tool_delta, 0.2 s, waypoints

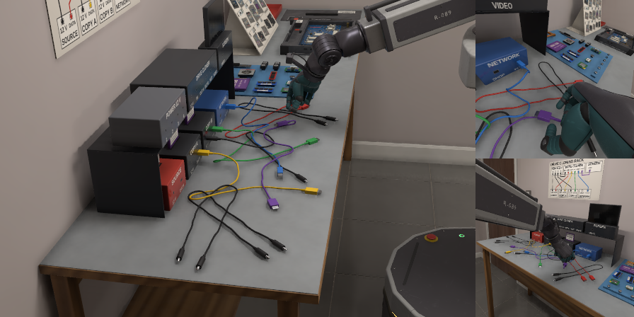R 117 729 1701, -36 90 -25, -11 22 97, 16, tips 17 23 104, 17 72 106, 6 37 87, -9 31 78, -18 32 70. Base. Camera 777, -2 46 89, 100 4 0

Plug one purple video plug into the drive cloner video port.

R506494504510495491499t500499500i500500500m500500501r500500499l500500501 B500500500
